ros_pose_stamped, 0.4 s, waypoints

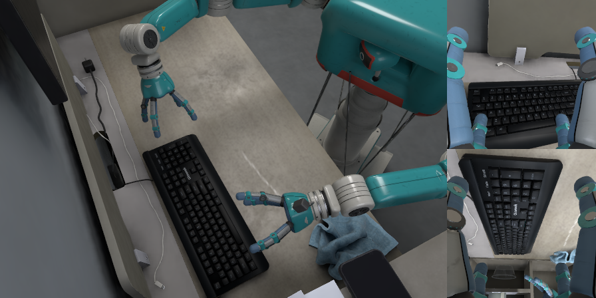R 646 -372 893, 17 40 -90, -41 86 30, 126, tips 0 -73 123, 72 0 123, 0 72 123, -72 0 123. L 767 -28 929, 71 -66 -25, -20 -53 83, 126, tips 0 73 123, 73 0 123, 0 -73 123, -73 0 123. Camera 1003 77 1642, -42 -31 -85, -60 80 0
right_pose: {position: {x: 0.6463, y: -0.3718, z: 0.8925}, orientation: {x: -0.190, y: 0.956, z: 0.184, w: 0.125}}
right_gripper: {position: 0.1261}
right_thumb: {thumb_x: 0.0000, thumb_y: -0.0725, thumb_z: 0.1232}
right_index: {index_x: 0.0724, index_y: 0.0000, index_z: 0.1233}
right_middle: {middle_x: 0.0000, middle_y: 0.0724, middle_z: 0.1233}
right_ring: {ring_x: -0.0724, ring_y: 0.0000, ring_z: 0.1233}
left_pose: {position: {x: 0.7672, y: -0.0284, z: 0.9286}, orientation: {x: 0.783, y: 0.110, z: 0.389, w: 0.473}}
left_gripper: {position: 0.1261}
left_thumb: {thumb_x: 0.0000, thumb_y: 0.0727, thumb_z: 0.1231}
left_index: {index_x: 0.0728, index_y: 0.0000, index_z: 0.1231}
left_middle: {middle_x: 0.0000, middle_y: -0.0728, middle_z: 0.1231}
left_ring: {ring_x: -0.0728, ring_y: 0.0000, ring_z: 0.1231}

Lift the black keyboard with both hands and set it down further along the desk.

right_pose: {position: {x: 0.6454, y: -0.3718, z: 0.8183}, orientation: {x: -0.191, y: 0.956, z: 0.183, w: 0.124}}
left_pose: {position: {x: 0.7661, y: -0.0290, z: 0.8537}, orientation: {x: 0.783, y: 0.110, z: 0.389, w: 0.473}}
